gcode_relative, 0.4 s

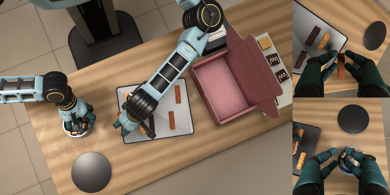R 459 -162 97, 44 2 -90, 3 -100 0, 17, tips 19 -16 131, 19 16 131, -19 17 131, -19 -17 131. L 519 -24 97, 11 -29 -95, 32 -89 31, 15, tips 19 16 131, 19 -16 131, -19 -17 131, -19 16 131. Base. Camera 572 14 1060, -12 6 -99, 36 93 1

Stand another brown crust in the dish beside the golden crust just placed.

T1 G91 G1 X3.3 Y16.9 Z43.8 A6.6 B-1.1 C-4.8 S17.2
T2 G91 G1 X-15.7 Y-2.1 Z21.6 A-5.8 B18.7 C18.3 S15.7
T2 M100 (middle) 0.0 1.2 -0.7
